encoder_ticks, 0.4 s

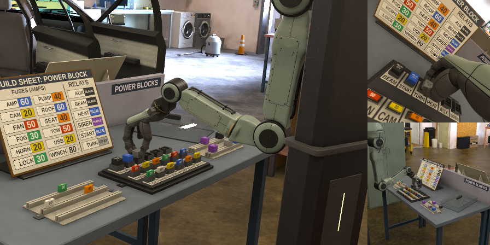R joints -31 -3 114 -8 -75 12, 488 235 57, 1 0 -100, 95 31 1, 21, tips 19 37 148, 31 76 150, 8 77 149, -13 52 67. Torso joints 780. Base. Camera -966 1119 613, 78 -57 -25, -57 -81 8
1697,2010,3349,1959,1200,2187,21,19,37,148,31,76,150,8,77,149,-13,52,67,780,0,0,2048

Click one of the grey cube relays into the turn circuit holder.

1699,2007,3312,1959,1236,2191,6,23,68,136,28,59,144,7,62,143,-13,52,67,779,0,0,2048
